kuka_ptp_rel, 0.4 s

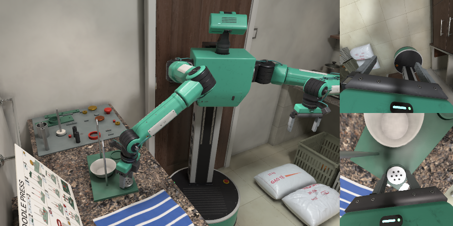R joints 106 -11 127 85 61 55 59, 608 -492 40, -6 -13 -99, -89 46 0, 54. L joints 84 68 -72 126 96 -101 58, 448 318 188, 0 0 -100, 0 -100 0, 110. Torso joints 685. Base. Camera 1448 -392 814, -88 7 -47, 7 100 3

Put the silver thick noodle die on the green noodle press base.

R: PTP_REL {A1 0.30, A2 -0.09, A3 -0.21, A4 0.08, A5 -0.17, A6 0.34, A7 0.01}
R: GRIP(44.4)
L: PTP_REL {A1 0.01, A2 -0.05, A3 -0.01, A4 -0.03, A5 0.00, A6 -0.02, A7 0.02}
